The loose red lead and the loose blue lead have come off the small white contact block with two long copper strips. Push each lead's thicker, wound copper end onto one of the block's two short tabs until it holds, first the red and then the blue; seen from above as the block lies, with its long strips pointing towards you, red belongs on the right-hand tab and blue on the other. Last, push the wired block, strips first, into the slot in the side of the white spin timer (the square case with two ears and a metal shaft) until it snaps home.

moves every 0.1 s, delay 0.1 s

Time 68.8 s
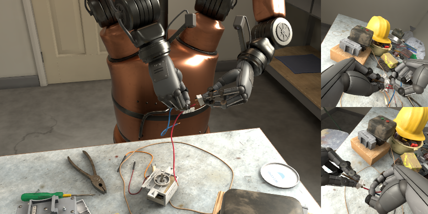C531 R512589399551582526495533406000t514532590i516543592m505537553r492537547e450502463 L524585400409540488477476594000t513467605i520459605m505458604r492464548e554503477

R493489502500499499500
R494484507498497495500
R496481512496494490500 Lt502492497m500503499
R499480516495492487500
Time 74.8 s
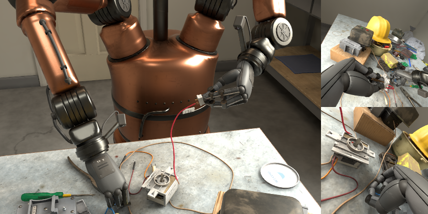C531 R477631371512599507550500413000t514532591i516543592m506537553r492537547e428540442 L524585400409540488477476594000t513467604i520458606m506458605r492464548e554504477

hold
hold
Ri501495497r500499500
R500500501t501503498i501497498m500500501r500499502
Rt500499499i500504499m500500504r500499504
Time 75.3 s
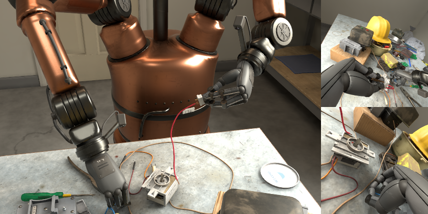C531 R477631371512599507550500413000t515532591i516543592m506537553r492536547e428540442 L524585400409540488477476594000t513467604i520458606m506458605r492464548e554503477

Rt500495500i499509500m500500507r500500506
Rt500494500i499510500m500500508r500499505
Ri499507500m500500505r500499504
Rm500500503r500498503
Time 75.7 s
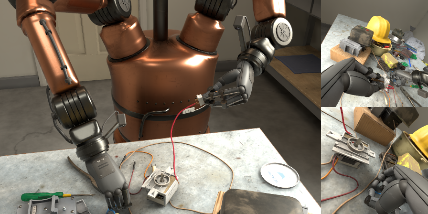C531 R477631371512599507550500413002t515529590i515550592m506537560r492535552e428540442 L524585400409540488477476594000t513467604i520458606m506458605r492464548e554503477

Rr500499502
hold
hold
hold
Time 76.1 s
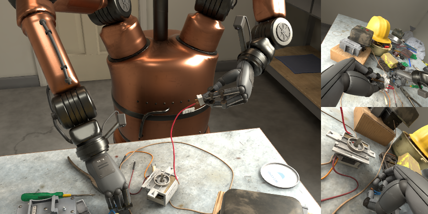C531 R477631371512599507550500413006t515526590i515553591m506537562r492534555e428540442 L524585400409540488477476594000t513467604i520458606m506458605r492464548e554503477

R499500500499500501500
R499501499498500503500
R499501499498500504500
R499500499498500504500
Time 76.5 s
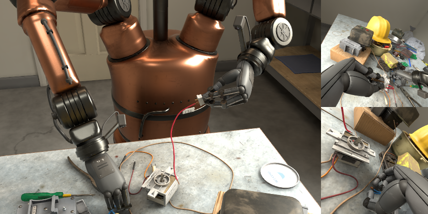C531 R477631371510599506550500413006t515526590i515553591m506537562r492534555e430539442 L524585400409540488477476594000t513467604i520458606m506458605r492464548e554504477

R499500500498500503500
hold
hold
hold
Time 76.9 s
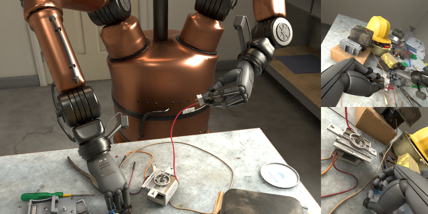C531 R477631371506600504550500413006t515526590i515553591m506537562r492534555e433536442 L524585400409540488477476594000t513467604i520458606m506458605r492464548e554503477

R499500498t500505500i500496500
R500500497
R500500497i500495500
R501499498t500503500i501495500
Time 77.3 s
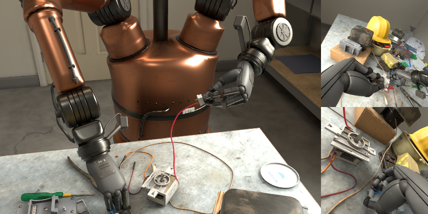C531 R476631370506600503550500413002t515529590i515550591m506537562r492534555e433537442 L524585400409540488477476594000t513467604i520458606m506458605r492464548e554503477

Ri501495500
Rt500502500i501495500
R500500500t500503500i501495500
Rt500500499i500499499
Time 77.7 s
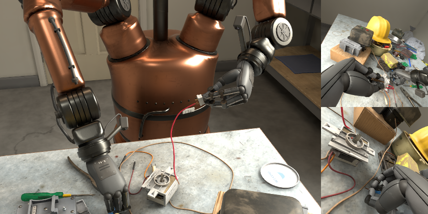C531 R477631369506600504550500413000t515532591i516545592m506537562r492534555e433537441 L524585400409540488477476594000t513467604i520458606m506458605r492464548e554503477

Rt500503498i500496498m500500499r500500499
Rt500504498i500495497m500500497r500500497
hold
Rm500500497
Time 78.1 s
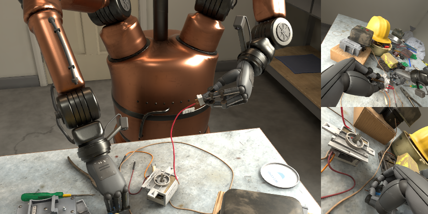C531 R477631369506600504550500413000t515532590i516544592m506537561r492534554e433537441 L524585400409540488477476594000t513467604i520458606m506458605r492464548e554504477

Rt501505498i501495497m500500497r500500498
Rr500500498
Ri501494497m500500497r500500498
hold
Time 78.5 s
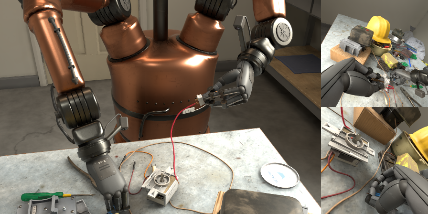C531 R477631369506600504550500413000t515533590i516544592m506537558r492534551e433537441 L524585400409540488477476594000t513467604i520458606m506458605r492464548e554504477

Rt500504498i501496497r500500498
Rt500501499i500499499m500500501r500501500
Rt500499500i500501500r500500501
Rt500496500i500503500
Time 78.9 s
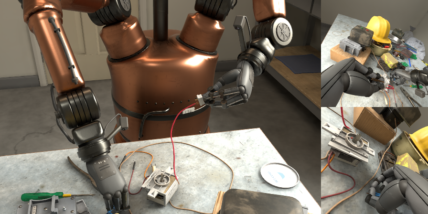C531 R477631369506600504550500413000t515532590i516544592m506537557r492534550e433537441 L524585400409540488477476594000t513467604i520458606m506458605r492464548e554504477

Rt500494500i499506500
Rt500493501i499509500m500500502r500500502
Rt500497501i499506500m500500504r500500503
Rr500500503
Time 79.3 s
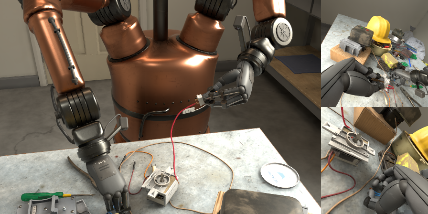C531 R476631369506600504550500413005t515527590i515551592m506537558r492534552e433537441 L524585400409540488477476594000t513467604i520458606m506458605r492464548e554504477

Rm499500503r500500503
R500500500503499502500
R500499499506499503500
R499499499505500503500m500500501
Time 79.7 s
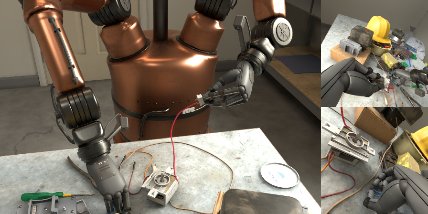C531 R477631369504600508551505414006t515527591i515553592m505537562r492534555e434538441 L524585400409540488477476594000t513467604i520458606m506458605r492464548e554503477

R497499499
R498500499
R499500499
hold
